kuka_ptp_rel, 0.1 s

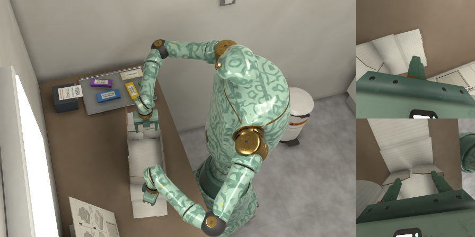R joints 80 29 -94 103 107 -100 16, 418 -96 87, -3 0 -100, -100 0 3, 79. L joints 62 55 -71 112 102 -110 61, 421 275 87, 3 6 -100, 48 87 6, 0. Torso joints 383. Base. Camera 492 994 1705, -12 -57 -81, -99 13 5

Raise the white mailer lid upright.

R: GRIP(79.4)
L: PTP_REL {A1 -0.38, A2 0.85, A3 -0.05, A4 -1.00, A5 -0.79, A6 1.22, A7 4.64}
L: GRIP(0.3)
